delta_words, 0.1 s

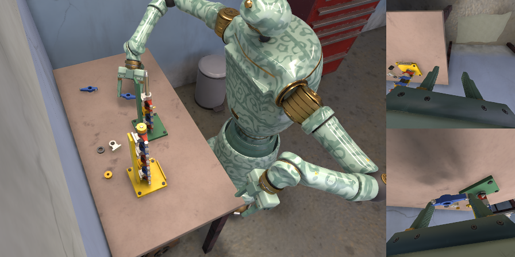R -203 949 883, -8 74 -67, 99 0 -12, 81. L 225 841 353, -41 91 -11, 24 -1 -97, 55. Base. Camera 1018, 7 80 60, 100 -8 0

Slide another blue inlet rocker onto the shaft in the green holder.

R right 7 up 48 near 8 cw 7 close 10 L right 0 B500500500
